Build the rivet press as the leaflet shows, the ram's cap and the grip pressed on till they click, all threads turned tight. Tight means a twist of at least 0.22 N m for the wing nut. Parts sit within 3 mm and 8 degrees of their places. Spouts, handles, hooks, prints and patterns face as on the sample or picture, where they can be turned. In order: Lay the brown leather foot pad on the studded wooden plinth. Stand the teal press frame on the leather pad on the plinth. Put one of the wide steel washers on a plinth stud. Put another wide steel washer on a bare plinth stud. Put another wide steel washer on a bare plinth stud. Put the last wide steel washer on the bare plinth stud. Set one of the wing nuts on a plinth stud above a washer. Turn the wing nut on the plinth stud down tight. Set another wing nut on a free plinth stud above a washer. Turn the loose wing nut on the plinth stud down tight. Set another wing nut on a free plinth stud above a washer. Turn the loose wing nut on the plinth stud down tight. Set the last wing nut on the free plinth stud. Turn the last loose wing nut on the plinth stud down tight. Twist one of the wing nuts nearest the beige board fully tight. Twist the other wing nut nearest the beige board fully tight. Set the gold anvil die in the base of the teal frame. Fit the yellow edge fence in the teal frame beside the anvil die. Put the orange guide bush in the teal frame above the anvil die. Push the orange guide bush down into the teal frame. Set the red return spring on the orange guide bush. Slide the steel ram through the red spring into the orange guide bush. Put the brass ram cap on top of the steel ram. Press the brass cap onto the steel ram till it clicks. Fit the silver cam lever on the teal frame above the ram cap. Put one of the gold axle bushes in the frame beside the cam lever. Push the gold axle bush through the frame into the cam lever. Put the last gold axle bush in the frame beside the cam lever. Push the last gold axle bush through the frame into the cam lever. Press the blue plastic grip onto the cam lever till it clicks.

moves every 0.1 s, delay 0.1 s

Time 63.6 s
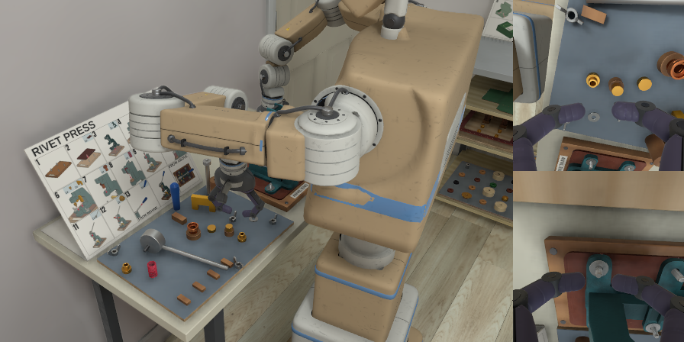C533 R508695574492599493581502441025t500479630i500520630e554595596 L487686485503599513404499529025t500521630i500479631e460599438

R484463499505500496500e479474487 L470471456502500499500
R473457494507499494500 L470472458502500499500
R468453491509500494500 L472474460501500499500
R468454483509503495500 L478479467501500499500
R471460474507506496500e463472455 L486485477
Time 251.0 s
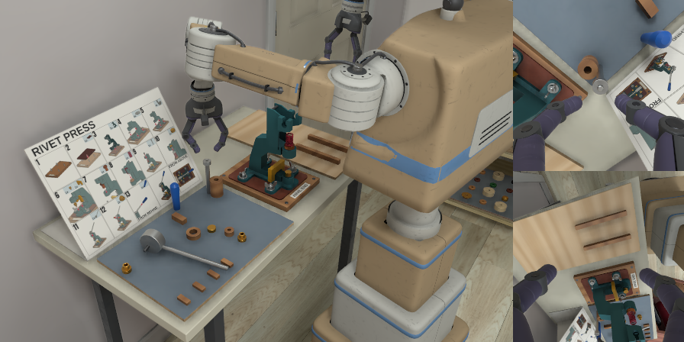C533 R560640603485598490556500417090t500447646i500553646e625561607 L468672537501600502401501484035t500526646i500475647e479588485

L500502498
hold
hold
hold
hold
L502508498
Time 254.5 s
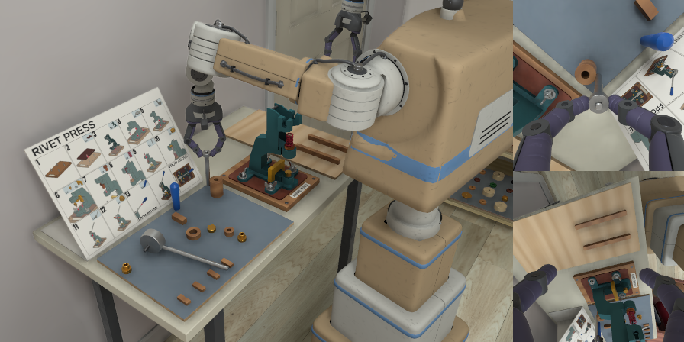C533 R560639603485598490556500417090t500447646i500553646e625561607 L467673537500600500401500485016t500517646i500485646e481585487

L526473481500508502500e495472481
L539475473499511501500e496471479
L549476471499515499500e498475481
L554476480497518494500e504479493
L557476490495520488500e512479506
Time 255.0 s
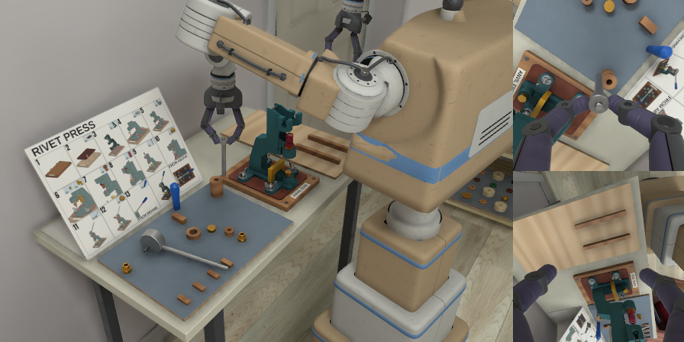C533 R560639602485598490556500417090t500447646i500553646e625561607 L483659527497600501400497501016t500517646i500485646e479570477

L559477501492521482500e518484520
L558478509490521481500
L558475515492522486500
L556474518497521494500
L549473519506518505500
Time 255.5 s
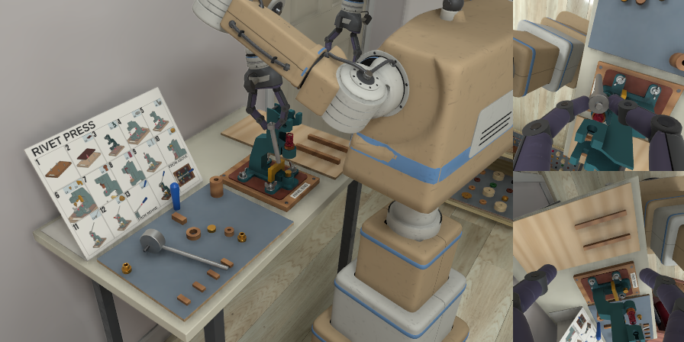C533 R560639603485598490556500417090t500447646i500553646e625561607 L513647528520597485410524536016t500517645i500485646e489562487

L537476519514514514500
L519481519514510514500
L501488518510506509500
L488493516
L484497513502501501500
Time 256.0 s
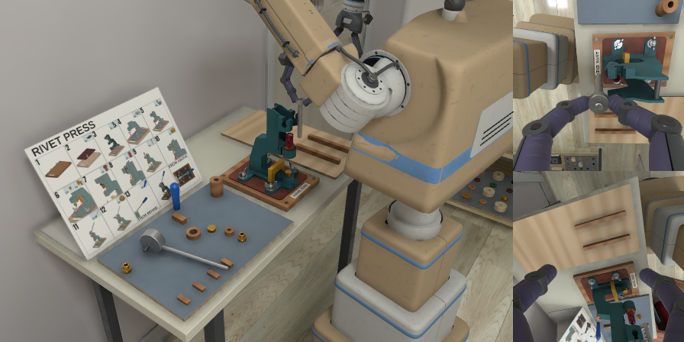C533 R561639603485598490556500417090t500447646i500553646e625561607 L527637539500600498419501559016t500517645i500485646e503552494

L490499507
L497499501501500500500
hold
hold
L500498498
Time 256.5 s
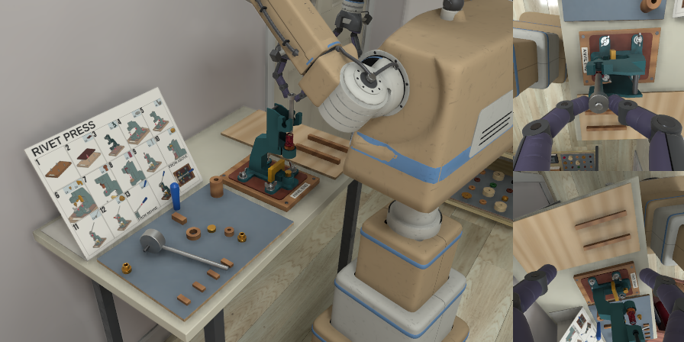C533 R561639603485598490556500417090t500447646i500553646e625561607 L523637543499600500420500560016t500517645i500485646e503552494

hold
hold
L499499498
hold
L500499498
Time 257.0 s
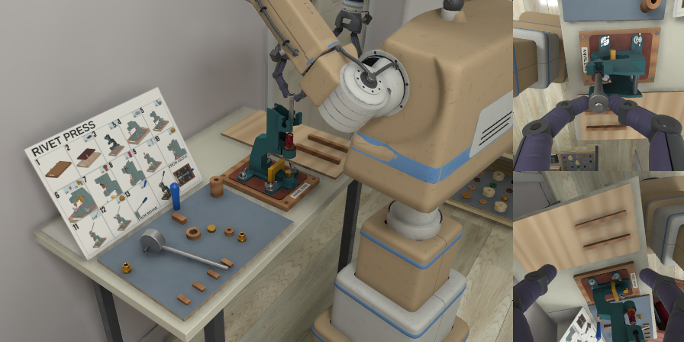C533 R560639603485598490556500417090t500447646i500553646e625561607 L523637543499600500420500560016t500517645i500485646e503552494

hold
hold
L500503499
L500507499
L500511499
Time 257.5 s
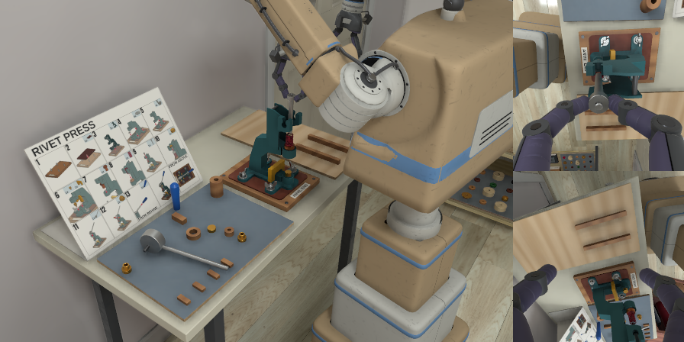C533 R560639603485598490556500417090t500447646i500553646e625561607 L523637543499600500420500560016t500517645i500485646e503553494

L501514498
L501516498e499508506
L500515498
L500511498500500500500
L500508498
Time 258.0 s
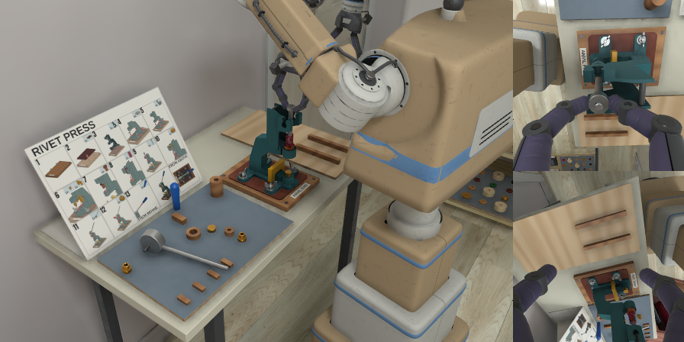C533 R560639603485598490556500417090t500447646i500553646e625561607 L523645544499600500420500560016t500517645i500485646e502557497

L500506498
L500505498
L500502498
hold
hold
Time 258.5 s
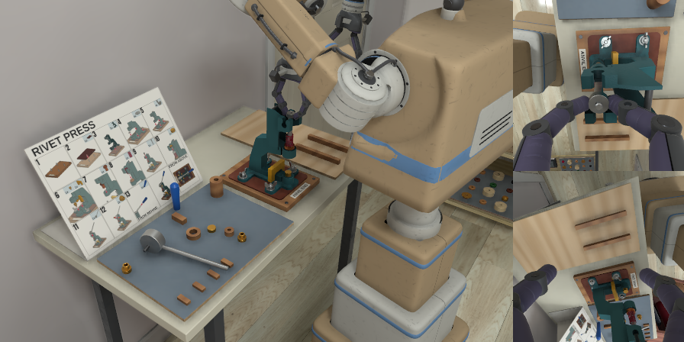C533 R560639603485598490556500417090t500447646i500553646e625561607 L523649544499600499420500560016t500517645i500485646e501559498

L500505498
L500512498
L500515498
L500514499501500501500
L501513498503500504500
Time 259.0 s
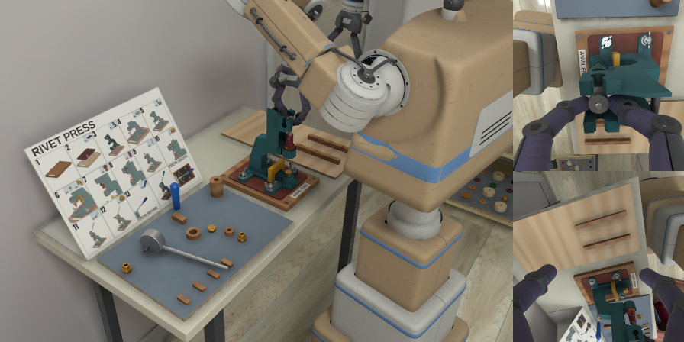C533 R560639603485598490556500417090t500447646i500553646e625561607 L522654544499600500420500560016t500517645i500485646e500562499

L501510498504500506500
L502509497505500507500
L501509497506500507500
L501509498505500506500
L500507499504500505500
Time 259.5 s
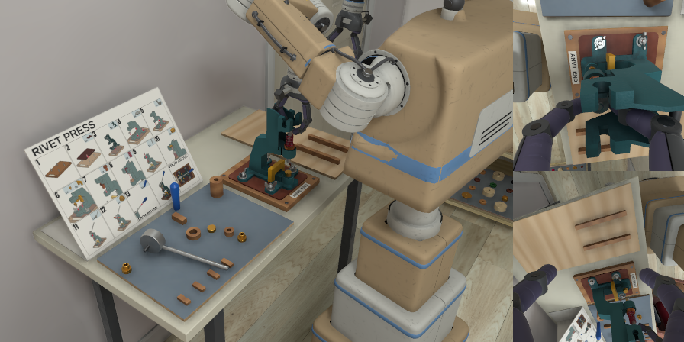C533 R561639603485598490556500417090t500447646i500553646e625561607 L523661543490599506420488559016t500517646i500485646e501565501

L500503499
hold
hold
L499499498t500491497i500511497
Lt500499500i500501500
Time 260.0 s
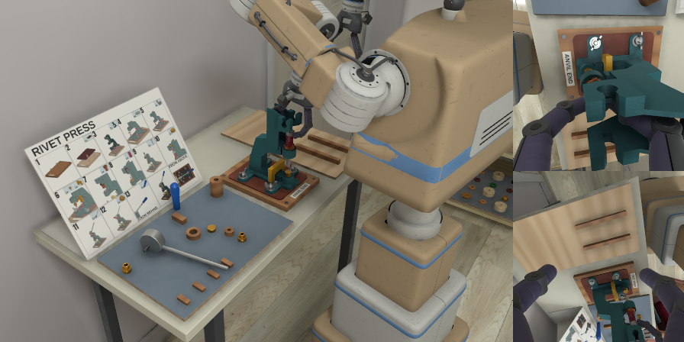C533 R561639603485598490556500417090t500447646i500553646e625561607 L523663543486599509421483559016t500518646i500485646e502566503

Lt500502500i500498500
Lt500503499i500497500
Lt500502499
hold
Lt500502500i500499500
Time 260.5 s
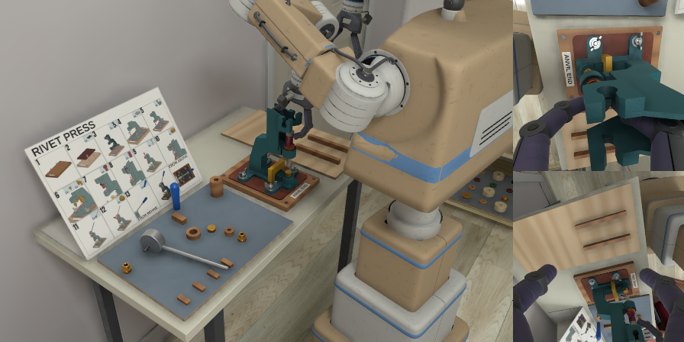C533 R561639603485598490556500417090t500447646i500553646e625561607 L523663543485598510421482559021t500520646i500482646e502566503

hold
hold
Lt500502500
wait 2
L500490498t500503501
L501480498
L504471496t500501500i500499500
